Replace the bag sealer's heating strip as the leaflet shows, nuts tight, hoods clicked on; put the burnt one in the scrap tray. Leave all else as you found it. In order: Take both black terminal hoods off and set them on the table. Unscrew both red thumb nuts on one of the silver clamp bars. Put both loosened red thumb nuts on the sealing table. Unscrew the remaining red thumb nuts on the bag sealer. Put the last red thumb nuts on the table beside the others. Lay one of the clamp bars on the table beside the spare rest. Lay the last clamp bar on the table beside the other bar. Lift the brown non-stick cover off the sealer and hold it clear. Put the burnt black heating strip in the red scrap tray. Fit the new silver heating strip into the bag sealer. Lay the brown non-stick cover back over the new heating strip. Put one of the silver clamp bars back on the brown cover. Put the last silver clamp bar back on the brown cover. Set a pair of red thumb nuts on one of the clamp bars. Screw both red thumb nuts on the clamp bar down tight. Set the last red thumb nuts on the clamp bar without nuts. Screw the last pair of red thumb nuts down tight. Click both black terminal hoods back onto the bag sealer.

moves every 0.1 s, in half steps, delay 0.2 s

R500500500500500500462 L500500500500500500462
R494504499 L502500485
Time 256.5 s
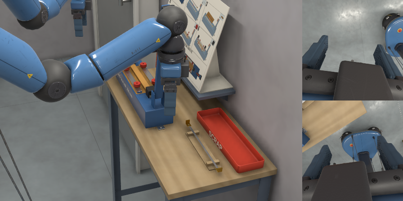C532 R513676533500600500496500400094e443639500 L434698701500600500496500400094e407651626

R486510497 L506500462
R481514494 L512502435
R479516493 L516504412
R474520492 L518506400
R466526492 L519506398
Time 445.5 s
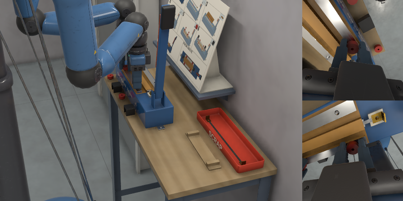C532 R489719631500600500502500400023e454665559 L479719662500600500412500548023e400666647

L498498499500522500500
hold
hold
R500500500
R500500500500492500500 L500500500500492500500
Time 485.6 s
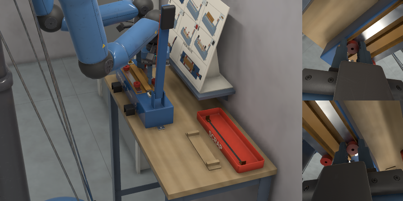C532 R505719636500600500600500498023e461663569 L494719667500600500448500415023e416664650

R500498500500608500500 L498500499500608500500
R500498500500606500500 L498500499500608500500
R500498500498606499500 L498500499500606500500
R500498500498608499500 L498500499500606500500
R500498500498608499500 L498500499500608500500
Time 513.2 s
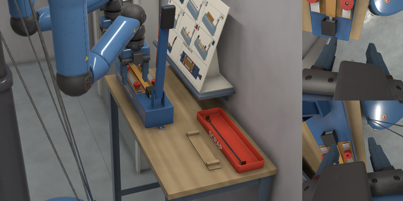C532 R485706616500600500405500468060e448665547 L466706675500600500405500468060e394665644

R473494494 L475496495
L491498500
hold
L500500500
hold
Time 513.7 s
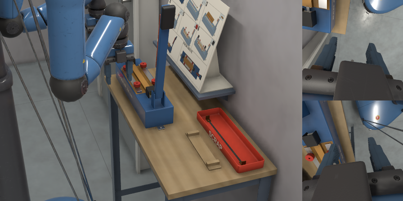C532 R475704613500600500405500468060e446665541 L454704673500600500405500468060e384664640

hold
hold
hold
hold
hold
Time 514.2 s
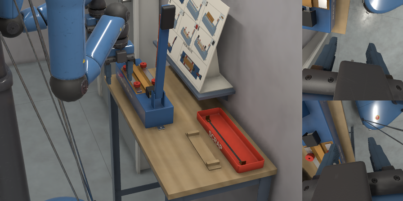C532 R475704613500600500405500468060e446665541 L454704673500600500405500468060e384664640

hold
hold
hold
hold
hold
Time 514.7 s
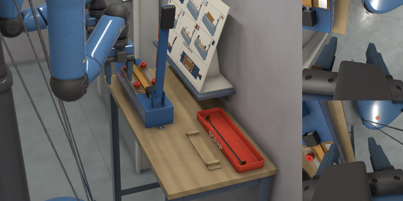C532 R475704613500600500405500468060e446665541 L454704673500600500405500468060e384664640

done
